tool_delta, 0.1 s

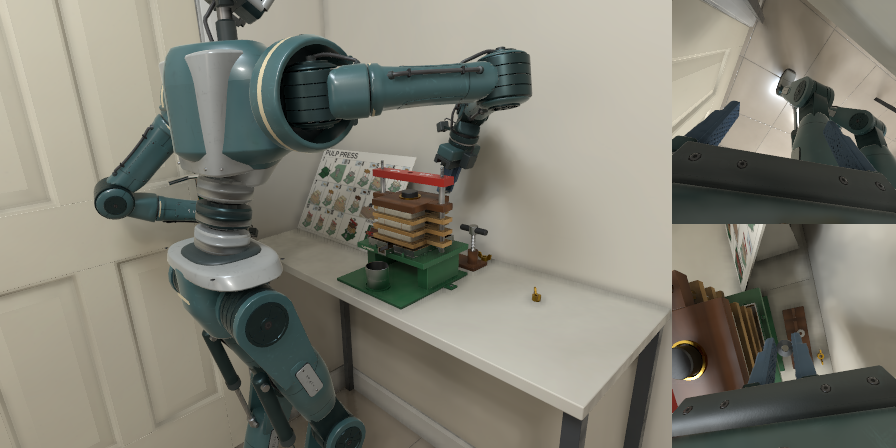R 267 266 1098, -24 93 28, 78 1 62, 21. L -299 523 1143, 4 99 -10, 83 -9 -55, 110. Base. Camera 1239, -2 30 95, 100 7 0

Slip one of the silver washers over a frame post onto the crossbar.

R521474458501503498479 L500500500500500500500 B500500500
